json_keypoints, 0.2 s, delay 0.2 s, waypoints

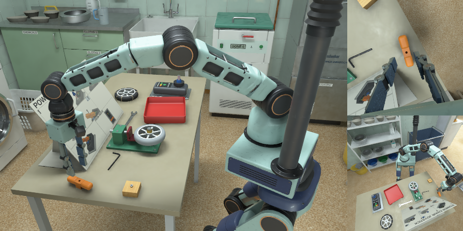R 493 445 92, -1 0 -100, -14 99 1, 44. Base. Camera -188 846 712, 50 -69 -52, -82 -58 -2
{"arm": {"points": [494.1, 444.8, 212.3, 497.1, 413.4, 92.1, 488.4, 477.2, 92.5]}, "base": [0.0, 0.0, 0.000]}

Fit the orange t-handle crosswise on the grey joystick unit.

{"arm": {"points": [493.2, 451.8, 196.7, 496.1, 421.6, 76.2, 487.2, 485.4, 77.3]}, "base": [0.5, -0.1, 0.000]}
